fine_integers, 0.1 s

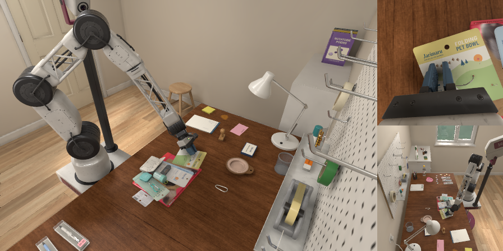R 439 390 23, 62 2 -78, 9 -99 5, 14. Camera 961 -424 901, -46 67 -58, 82 57 1
43915,39036,2332,29502,1616,10275,1369

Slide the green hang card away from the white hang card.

43597,41558,2029,29614,1567,10268,1400
